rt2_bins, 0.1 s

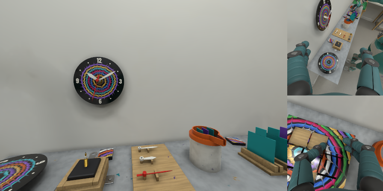R 498 -709 41, 58 8 -81, 32 -94 14, 45, tips 0 -32 145, 12 27 146, -12 33 147. L 423 315 349, 27 -77 -58, -92 -38 8, 126, tips 0 75 145, 12 -74 147, -12 -74 147. Base. Camera 198 -14 236, 99 -15 -5, -15 -99 0

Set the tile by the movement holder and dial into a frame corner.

0 128 128 128 128 128 128 144 128 128 128 128 130 128 128 128 128 128 128 128 128 128 128 0 128 128 128 128 128 128 128 128 128 128 128 128
